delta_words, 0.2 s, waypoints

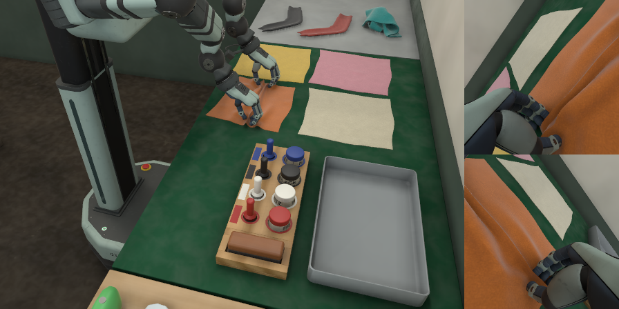R 39 670 926, 0 100 0, 95 0 -30, 10, tips 13 32 102, 17 52 104, 3 57 104, -11 58 103. L 100 668 1113, 1 100 0, -96 0 29, 25, tips 13 -21 104, 18 -58 105, 3 -59 105, -10 -60 102. Base. Camera 681, 0 66 75, 100 1 0

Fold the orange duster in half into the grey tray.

R down 1 tipaway 0 open 29t499481503i501514502m500505502r500503500 L down 3 tipaway 0 open 14t500508501i500493501m500496501r500500500 B500500500
